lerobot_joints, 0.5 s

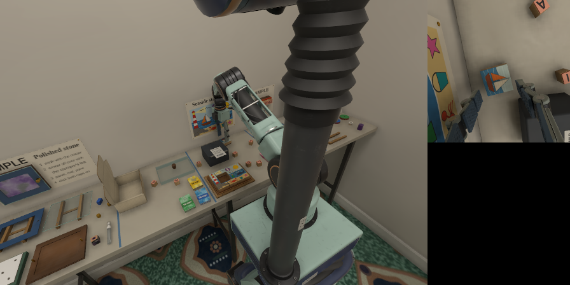R joints 0 63 -21 59 21 61 63, 674 -111 866, 0 0 -100, -99 -12 0, 66. Torso joints 379. Base. Camera -217 312 1519, 76 -30 -58, -44 -89 -11
{"j1.pos": 0.0, "j2.pos": 63.3, "j3.pos": -20.5, "j4.pos": 58.7, "j5.pos": 21.0, "j6.pos": 61.0, "j7.pos": 63.2, "grip.pos": 48, "t1.pos": 378.8, "forward.pos": 0.0, "left.pos": 0.0, "turn_left.pos": 0.0}

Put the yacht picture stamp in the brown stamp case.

{"j1.pos": 0.2, "j2.pos": 65.4, "j3.pos": -20.1, "j4.pos": 58.3, "j5.pos": 21.3, "j6.pos": 59.2, "j7.pos": 63.2, "grip.pos": 48, "t1.pos": 378.8, "forward.pos": 0.0, "left.pos": 0.1, "turn_left.pos": 0.0}
